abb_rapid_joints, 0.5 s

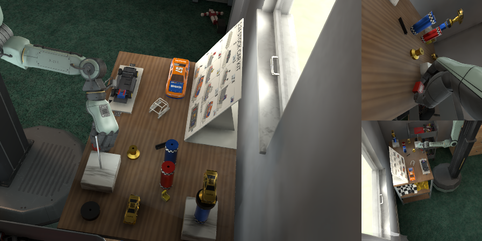R joints 4 -9 102 -40 -75 31, 439 -161 804, -27 -33 -90, 78 -63 0, 18, tips 20 30 148, 20 82 150, 8 52 89, -13 49 79. Torso joints 734. Camera 760 -844 1850, -5 63 -77, 98 18 9
MoveAbsJ [4.0,-9.2,102.1,-40.2,-74.8,30.8], vmax, fine, tool0;
g_MoveTo 17.6;
Set_thumb [19.5,30.2,148.4];
Set_index [20.2,81.6,150.0];
Set_middle [8.2,52.1,89.1];
Set_ring [-13.4,48.8,79.3];
Set_torso [733.9];

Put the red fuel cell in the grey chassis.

MoveAbsJ [3.5,-9.3,103.8,-40.1,-76.4,30.1], vmax, fine, tool0;
g_MoveTo 0.4;
Set_thumb [20.5,42.3,145.6];
Set_index [21.6,68.6,147.1];
Set_middle [8.3,52.1,83.9];
Set_ring [-13.4,48.8,75.3];
